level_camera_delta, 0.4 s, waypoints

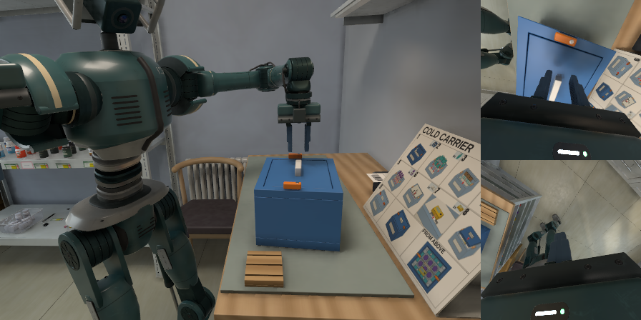R -304 105 328, 0 100 1, -76 0 -65, 0. L 152 225 793, 0 100 -1, 99 -1 -13, 34. Base. Camera 445, -2 31 95, 100 5 0

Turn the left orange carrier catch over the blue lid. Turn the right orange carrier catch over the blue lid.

R506503503500500500501 L500499503500496500466 B500500500
